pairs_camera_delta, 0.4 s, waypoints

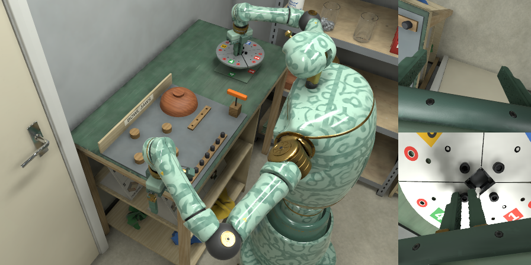R 180 -376 1800, -2 67 74, 88 -33 33, 12. L -111 193 1192, -1 68 73, -39 67 -63, 110. Base. Camera 1178, 2 -68 -74

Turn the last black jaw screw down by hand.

R: position x=+0 y=+0 z=-1 rotation rx=-1.4 ry=+33.7 rz=+37.0 grip=-12 | L: position x=+0 y=+0 z=+0 | base forward=+0 left=+0 turn_left=+0.0
